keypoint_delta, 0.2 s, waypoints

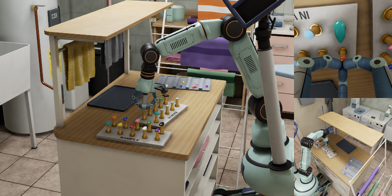R -10 689 1656, -9 99 5, -89 -6 -45, 5, tips 0 -12 131, 8 5 131, -9 5 131. Base. Camera 1600, 0 36 93, 100 0 0

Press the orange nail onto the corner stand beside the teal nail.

R500504500495500498505500502t500504499i495497497m505497497 B500500500
